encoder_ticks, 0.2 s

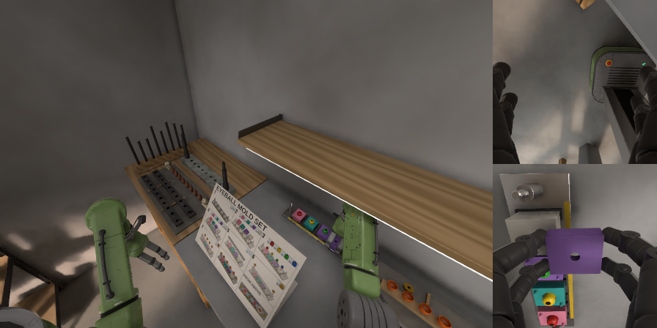R joints 16 -1 61 52 119 148 -36, 518 -327 85, -1 0 -100, -75 66 1, 53, tips 18 -34 146, 18 35 146, -18 35 146, -18 -35 146. L joints 32 -38 93 63 75 -165 133, 370 379 136, 0 0 -100, 0 -100 0, 126, tips 18 74 147, 18 -74 147, -18 -74 147, -18 74 147. Torso joints 739. Base. Camera 121 7 751, 80 6 -59, 7 -100 0
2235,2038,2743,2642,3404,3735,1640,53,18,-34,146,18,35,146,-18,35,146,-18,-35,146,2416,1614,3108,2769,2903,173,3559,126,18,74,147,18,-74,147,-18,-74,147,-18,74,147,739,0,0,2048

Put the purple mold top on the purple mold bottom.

2215,2109,2683,2626,3430,3709,1683,38,18,-25,144,18,21,143,-18,21,144,-18,-22,144,2416,1613,3108,2769,2903,173,3559,126,18,74,147,18,-74,147,-18,-74,147,-18,74,147,739,0,0,2048
